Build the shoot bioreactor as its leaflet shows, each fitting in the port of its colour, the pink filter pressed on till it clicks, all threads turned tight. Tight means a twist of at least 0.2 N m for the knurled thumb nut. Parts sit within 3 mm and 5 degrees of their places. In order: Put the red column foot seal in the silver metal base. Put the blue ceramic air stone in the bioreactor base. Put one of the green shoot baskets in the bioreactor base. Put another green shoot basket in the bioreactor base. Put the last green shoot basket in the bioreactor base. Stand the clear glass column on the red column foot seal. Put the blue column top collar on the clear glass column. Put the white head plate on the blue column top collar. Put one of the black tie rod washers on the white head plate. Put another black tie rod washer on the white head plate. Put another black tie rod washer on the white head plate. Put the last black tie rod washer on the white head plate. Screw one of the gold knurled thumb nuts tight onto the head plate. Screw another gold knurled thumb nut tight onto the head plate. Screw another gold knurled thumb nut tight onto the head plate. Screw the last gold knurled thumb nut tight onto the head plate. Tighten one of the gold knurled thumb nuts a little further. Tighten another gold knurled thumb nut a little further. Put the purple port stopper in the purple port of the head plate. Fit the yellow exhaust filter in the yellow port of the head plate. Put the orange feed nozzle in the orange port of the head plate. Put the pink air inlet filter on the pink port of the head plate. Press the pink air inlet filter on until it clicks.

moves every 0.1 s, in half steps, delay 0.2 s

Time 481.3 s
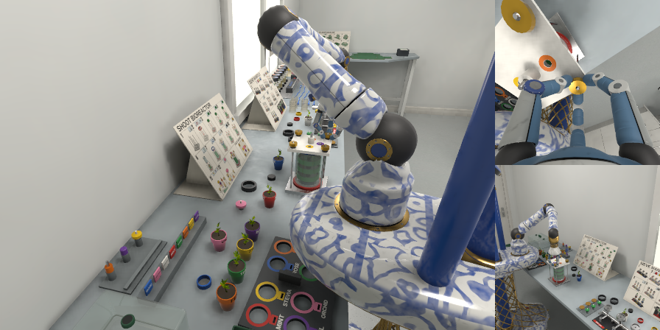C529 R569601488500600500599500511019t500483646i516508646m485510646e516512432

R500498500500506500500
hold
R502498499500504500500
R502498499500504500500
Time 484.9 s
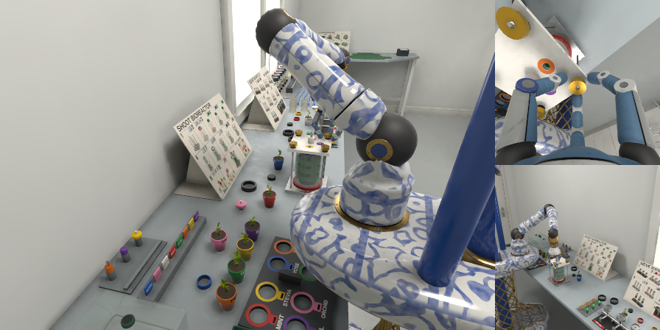C529 R569601488500600500600500501036t500474646i523513647m477513646e515513432

R499438494500494500500
R491428471500470500500
R483436448500444500500e502446428
R476458431499426498500
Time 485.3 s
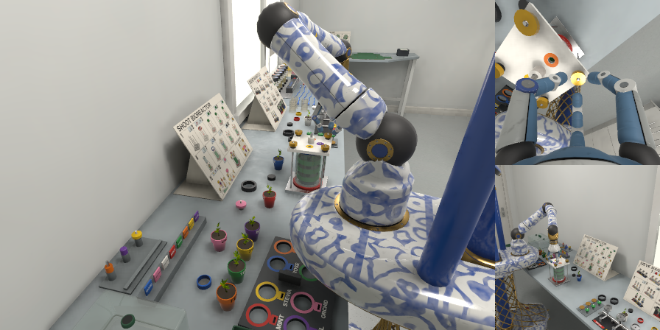C529 R569592485500600501600500509037t500474646i523513647m477513646e516507426

R473484426499420498500
R472502424499418498500
R475512429499422498500e520458423
R483528448497444499500e515476456
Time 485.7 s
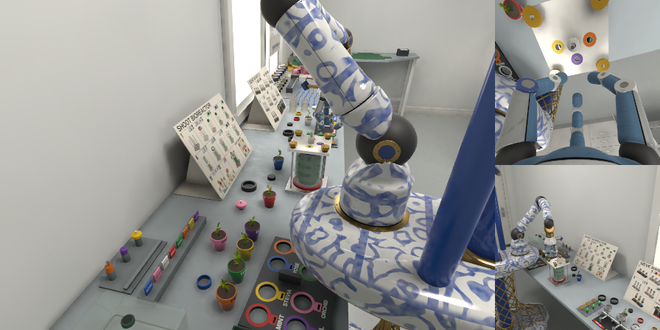C529 R563587471500600501580499560037t500474646i523513647m477513646e519496408

R488540470497468499500e509490488
R496530488498486501500e504498503
Re499500503
R499500498
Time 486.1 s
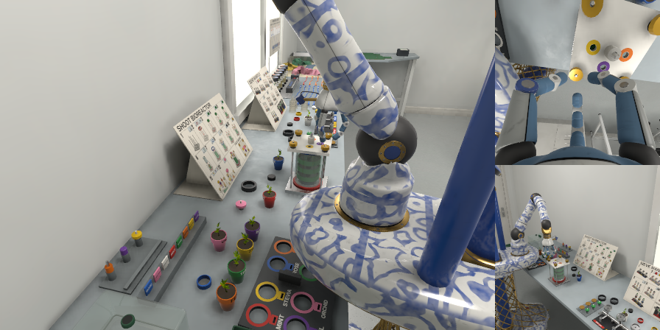C529 R561593463500600500560500580037t500474646i523513647m477513646e521492403

hold
R500502500
R500512500
R500524500
